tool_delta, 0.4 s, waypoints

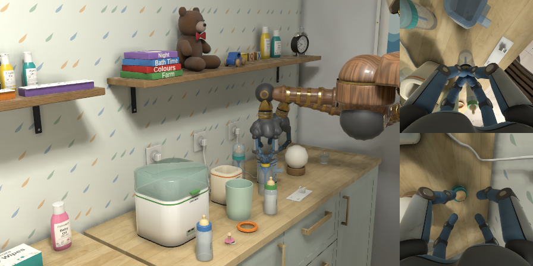R 341 596 2123, -22 94 26, 6 -26 96, 73, tips 0 -46 179, 46 0 179, 0 46 179, -46 0 179. L 266 557 1777, 3 100 1, 83 -3 56, 5, tips 0 14 176, 10 1 174, 0 -11 175, -11 1 174. Base. Camera 1561, 0 24 97, 100 2 0

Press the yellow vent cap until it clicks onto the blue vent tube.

R500500498500500500501t500500500i500500500m500500500r500500500 L499500491500500500511t500509501i512499502m500489502r489499502 B500500500
